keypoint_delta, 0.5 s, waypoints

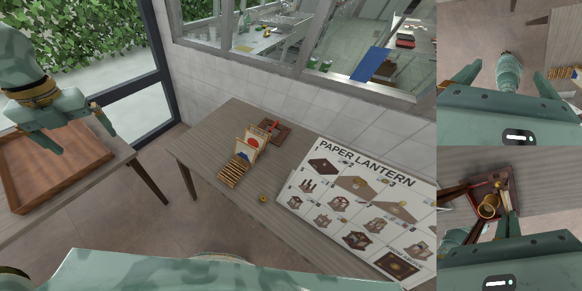R 779 421 -206, 0 100 0, 80 0 -60, 4. L -338 276 250, 0 100 0, 87 0 50, 110. Base. Camera 1413, 0 77 64, 100 0 0

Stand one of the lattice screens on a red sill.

R500500500484501512516501488 L500500500 B500500500
